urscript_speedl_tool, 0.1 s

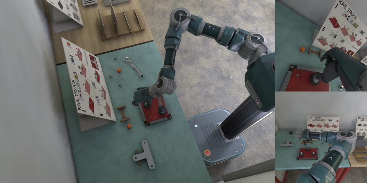R 18 1151 459, 0 100 0, -100 0 2, 27, tips 15 18 124, 15 75 125, 7 45 70, -10 41 61, -22 40 55. Base. Camera 1245, 0 91 42, 100 0 0

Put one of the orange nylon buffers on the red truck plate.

speedl(in_tool([0.182, 0.137, 0.058, -0.02, 0.08, -0.22]), a=5)
rq_move(185)
set_thumb([0.000, 0.000, 0.000])
set_index([0.000, 0.000, 0.000])
set_middle([0.000, 0.000, 0.000])
set_ring([0.000, 0.000, 0.000])
set_little([0.000, 0.000, 0.000])
set_base([0.000, 0.000, 0.00])
